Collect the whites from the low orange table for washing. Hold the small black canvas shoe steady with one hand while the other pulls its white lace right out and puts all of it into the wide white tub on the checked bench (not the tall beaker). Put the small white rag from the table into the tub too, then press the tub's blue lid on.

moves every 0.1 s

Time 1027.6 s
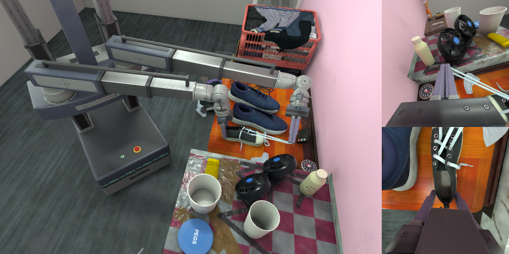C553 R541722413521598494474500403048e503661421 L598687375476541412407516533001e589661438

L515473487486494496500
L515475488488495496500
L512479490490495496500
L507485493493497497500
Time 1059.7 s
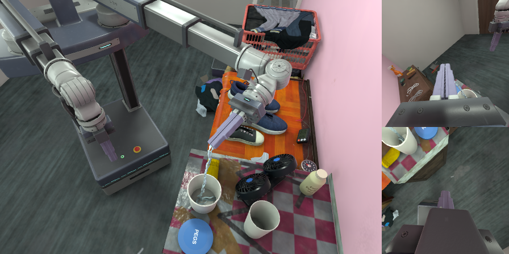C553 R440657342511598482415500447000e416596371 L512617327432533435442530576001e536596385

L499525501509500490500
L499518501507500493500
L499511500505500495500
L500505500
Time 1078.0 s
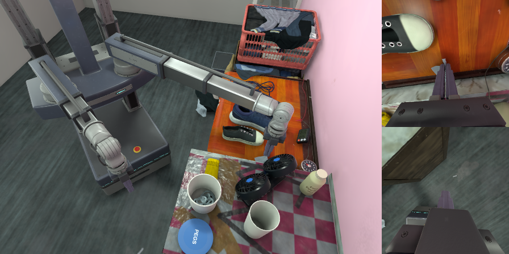C553 R440719342511598482415500447000e416659371 L583720383497599487596499471002e563659404

R499469500e499475502 L500468500e501475502
R499468500e498476502 L500467500e501476502
R500468500e499476502 L499468500e500476502
R500469500e500476500 L499468500e500476501
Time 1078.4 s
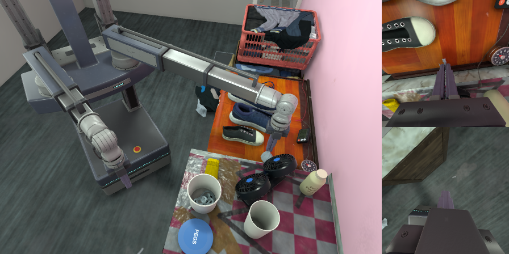C553 R440709342512597481415500447000e415649372 L583710383497599486596499471002e563649405

R500468500e500476500 L499467500e500476501
R499469500e500476500 L500468500e501476500
R499469500e500476500 L500468500e501476500
R499469500e500476500 L500468500e500476500
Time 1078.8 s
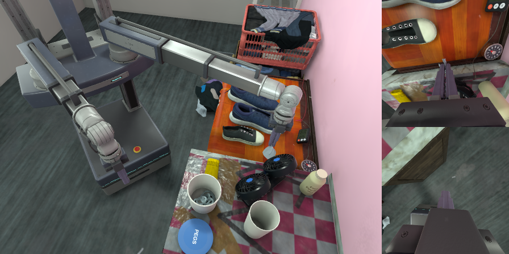C553 R440699342512597481415500447000e415639372 L583700383497599486596498471002e563639405

R500469500e500476500 L499468500e500476500
R500470500e500476500 L499469500e500476500
R499469500e500476501 L499468500e500476501
R499470500e500476500 L499469500e500476500
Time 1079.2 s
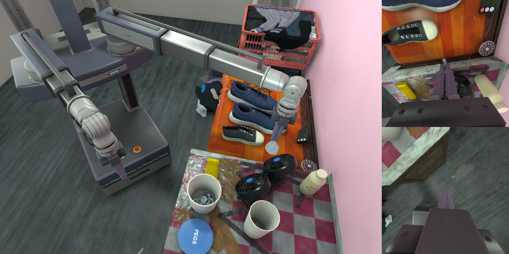C553 R440689342512598481415500447000e415629372 L583690383497599486596499471002e563629404

R499469500e500476500 L499469500e500476501
R500469500e500476501 L500468500e501476501
R500468500e500476501 L500467500e501476501
R500468500e500476501 L500467501e501476501
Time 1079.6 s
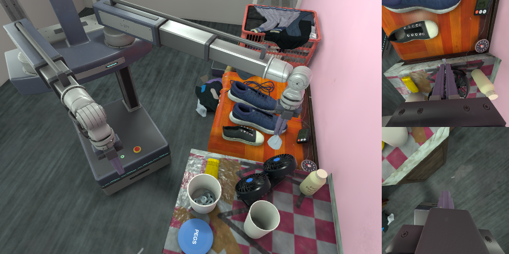C553 R440679342512597481415500447000e415619372 L583680383497599486596499471002e563619405

R499469500e500476500 L499468501e500476500
R499472501e501476499 L499471500e500476499
R499477500e502477497 L499476500e500477498
R499483500e502484498 L499483500e500484498
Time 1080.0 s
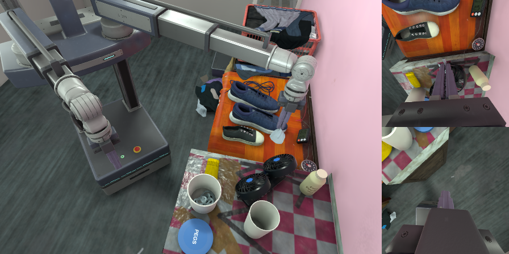C553 R440670342511598482415500447000e416609372 L583671383497599487596499471002e563609404

Re501492499 L499491500e500492499
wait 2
R500499500
hold
L497498500
L490498500500498500500
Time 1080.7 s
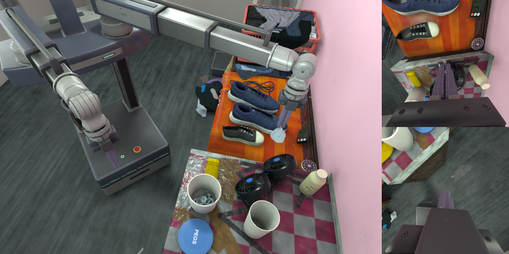C553 R440669342511598482415500447000e416608371 L583670383497599487596499471002e563608404

L478499499501495500500
L460499498502491501500
L445499496503488501500
L435499496503487501500
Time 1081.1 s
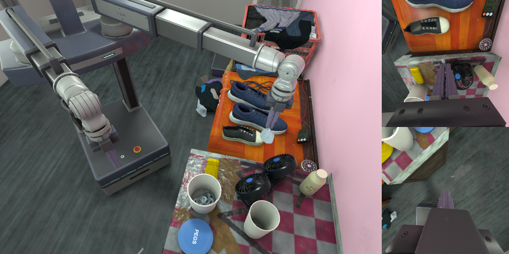C553 R440669342511598482415500447000e416607371 L569670382498599489598500481002e550607403

L433500495504486501500
L435500491504485501500
L440500483503486501500
L448499469502487501500
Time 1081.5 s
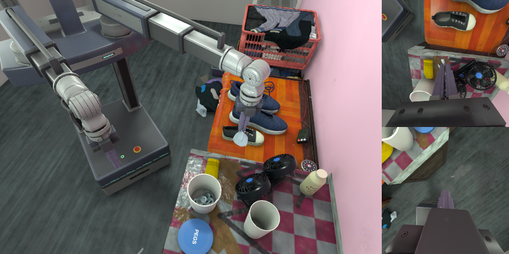C553 R440669342511598482415500447000e416607371 L543670378499600493600501501001e525607399

L455499458502487501500
L460500448503487500500
L463499444503488500500
L464499441502488500500
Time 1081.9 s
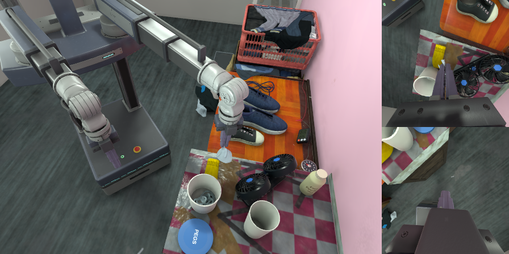C553 R440669342511598482415500447000e416607371 L527670359500600497598501518001e511607381

L465499443502488500500
L465499446502489500500
L469499453501490501500
L477499464501492501500
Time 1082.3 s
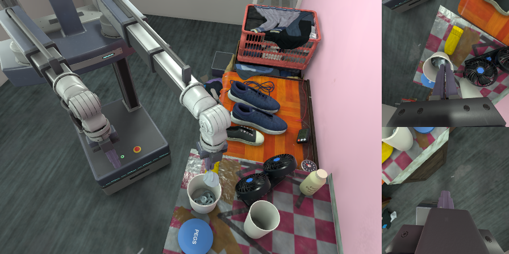C553 R440669342511598482415500447000e416607371 L513670338500600500594500533001e500607360

L486499477500495500500
L493499490
hold
L500499501
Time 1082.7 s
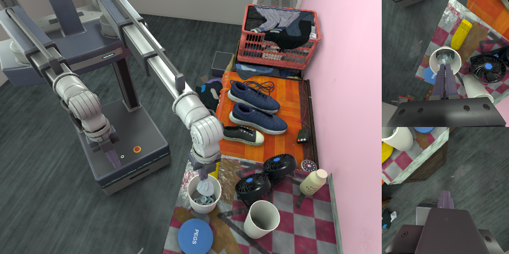C553 R440669342511598482415500447000e416607371 L510670332500600500593500537001e497607354

hold
hold
L500499500
hold
hold
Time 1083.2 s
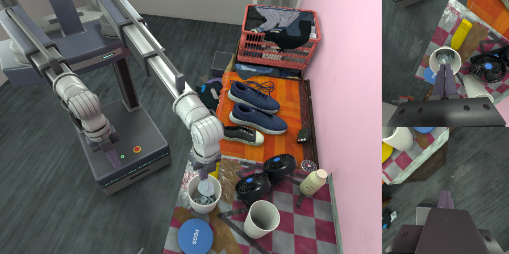C553 R440669342511598482415500447000e416607371 L510670332500600500593500537001e497607354

L500499500
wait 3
R499502500 L500502501
R499508500e500509500 L500508501e501509499
R500516501e500517500 L500516500e501517499
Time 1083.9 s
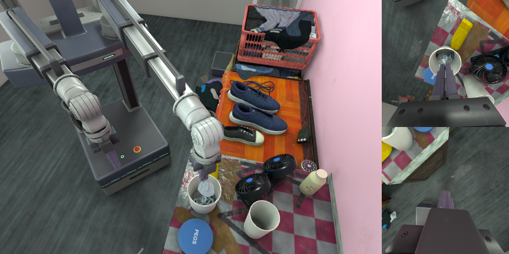C553 R440671342511598482415500447000e416609371 L510672332500600500593500537001e497609354

R500524501e501522499 L500524500e501522499
R500530500e502525497 L500530500e501525499
R500531500e502525497 L500531500e500525499
R500530500e501524498 L500530500e500524499
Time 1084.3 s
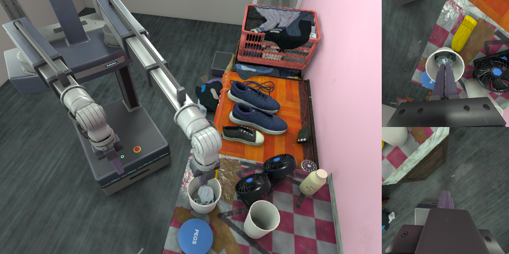C553 R440681342511598483415500447000e416618371 L510682332500600500593500537001e497618354

R499529501e500524500 L500529501e500524500
R499529501e500524500 L499529501e500524500
R499529501e500524500 L499529501e500524500
R500526500e500524501 L500526500e500524499
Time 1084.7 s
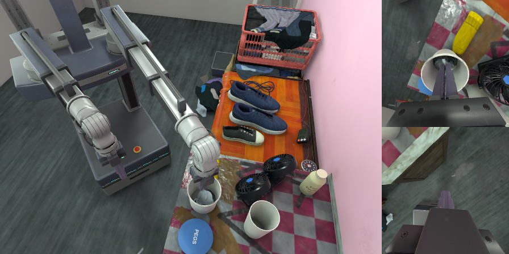C553 R440691342511598483415500447000e416628371 L510692332500600500593500537001e497628354

R500518500e499520502 L500519500e501520499
hold
hold
hold
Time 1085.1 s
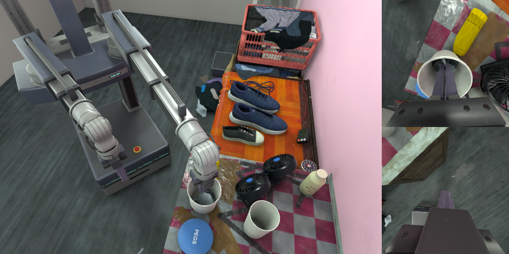C553 R440694342511598482415500447000e416633371 L510696332500600500593500537001e497633354

hold
R500499500
L500499500500500500528
hold
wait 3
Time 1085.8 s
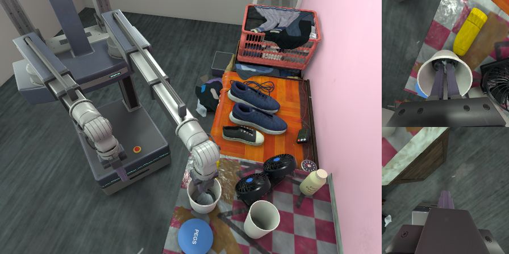C553 R440694342511598482415500447000e416633371 L510696332500600500593500537010e498633354

hold
hold
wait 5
L499499501
hold
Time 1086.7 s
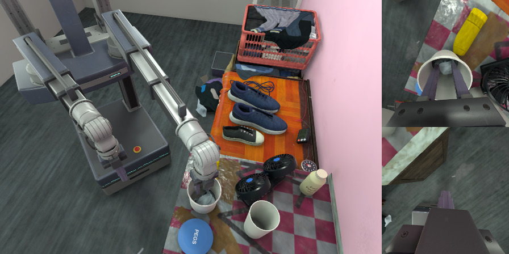C553 R440694342511598482415500447000e416633371 L510696332500600500593500537029e497633354

hold
hold
R500498501 L500498500
R500493501e500494500 L500493500e500494499
R500484500e500485500 L500484500e500485499
